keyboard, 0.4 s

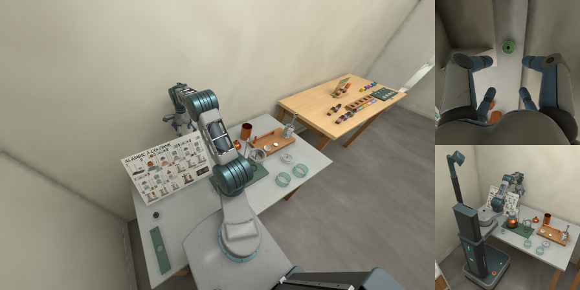R -203 636 677, 0 100 -1, 26 1 97, 84, tips 0 -52 157, 51 0 157, 0 51 157, -52 0 157. Base. Camera 837, 0 75 67, 100 0 0

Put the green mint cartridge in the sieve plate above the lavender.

> a22 f85 s9
